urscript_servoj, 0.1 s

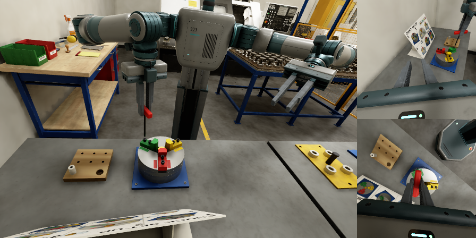R joints 87 33 -77 93 -93 101 -162, 650 -179 246, 0 0 -100, -65 76 0, 17. L joints 87 69 -80 119 -96 40 10, 658 248 352, 61 -57 -54, -68 -73 0, 32. Torso joints 823. Base. Camera 1147 -49 567, -83 -2 -56, -10 99 12
servoj([1.5118, 0.5802, -1.3442, 1.6215, -1.6164, 1.7607, -2.8201]) # right
rq_move(221) # right
servoj([1.5195, 1.2048, -1.3976, 2.0727, -1.6837, 0.6989, 0.1760]) # left
rq_move(190) # left
set_torso([0.823])
set_base([0.000, 0.000, 0.0000])

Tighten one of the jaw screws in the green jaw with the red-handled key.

servoj([1.5016, 0.5789, -1.3471, 1.6242, -1.6226, 1.7516, -2.8257]) # right
rq_move(255) # right
set_base([0.000, 0.000, 0.0005])
